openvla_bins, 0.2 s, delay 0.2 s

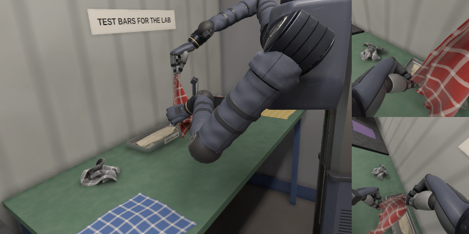R 7 -197 1114, -12 95 28, -98 -7 -17, 0, tips 15 41 126, 16 56 127, 6 45 63, -10 43 56, -22 42 51. L -4 6 1138, -3 38 92, 99 -12 8, 0, tips 15 -42 126, 16 -56 127, 6 -45 63, -10 -43 56, -22 -42 51. Base. Camera 530, -9 -95 -31

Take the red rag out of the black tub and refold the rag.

126 129 127 128 127 128 0 128 128 128 128 128 128 128 128 128 128 128 128 128 128 128 116 125 114 121 143 136 1 128 128 128 128 128 128 128 128 128 128 128 128 128 128 128 128 128 128
